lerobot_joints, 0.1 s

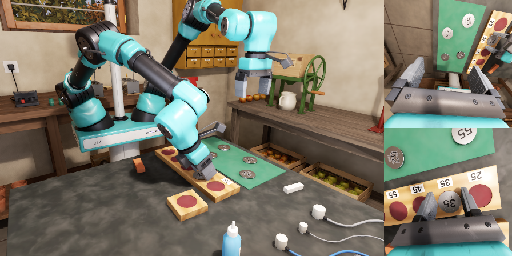R joints -17 62 66 12 51 99, 749 27 878, -1 50 -87, 100 0 -1, 52. L joints -11 40 72 -21 73 18, 721 230 1085, 0 0 -100, 0 -100 0, 94. Camera 1237 -327 1221, -79 51 -34, 53 85 1
{"right_j1.pos": -16.6, "right_j2.pos": 61.7, "right_j3.pos": 65.7, "right_j4.pos": 12.4, "right_j5.pos": 50.7, "right_j6.pos": 99.1, "right_grip.pos": 56, "left_j1.pos": -11.2, "left_j2.pos": 40.1, "left_j3.pos": 71.6, "left_j4.pos": -20.5, "left_j5.pos": 73.3, "left_j6.pos": 18.0, "left_grip.pos": 100}

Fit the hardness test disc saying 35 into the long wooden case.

{"right_j1.pos": -16.6, "right_j2.pos": 61.7, "right_j3.pos": 65.8, "right_j4.pos": 12.1, "right_j5.pos": 50.6, "right_j6.pos": 99.3, "right_grip.pos": 68, "left_j1.pos": -11.2, "left_j2.pos": 40.1, "left_j3.pos": 71.7, "left_j4.pos": -20.5, "left_j5.pos": 73.3, "left_j6.pos": 18.0, "left_grip.pos": 100}
